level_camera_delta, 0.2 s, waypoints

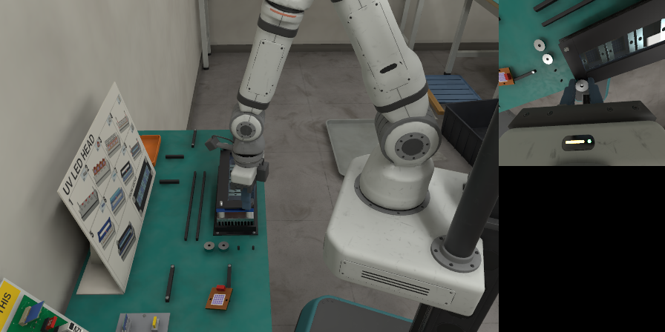R -7 704 776, 0 100 0, 28 0 96, 23. Base. Camera 1600, 0 61 79, 100 1 0

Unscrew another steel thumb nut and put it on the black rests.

R500499500500520500515 B500500500
